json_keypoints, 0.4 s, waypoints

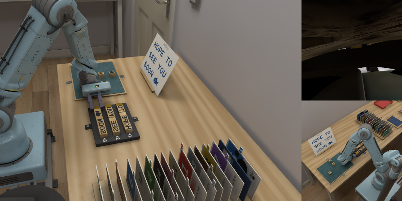R 376 3 18, 1 -88 -48, 100 0 2, 23. Camera 303 -829 632, 27 77 -58, 95 -30 5
{"arm": {"points": [374.6, 108.1, 76.0, 354.5, 3.0, 17.7, 397.7, 3.2, 18.4]}}

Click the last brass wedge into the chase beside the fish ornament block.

{"arm": {"points": [374.3, 106.9, 79.3, 358.7, 2.8, 19.1, 393.8, 3.3, 19.4]}}
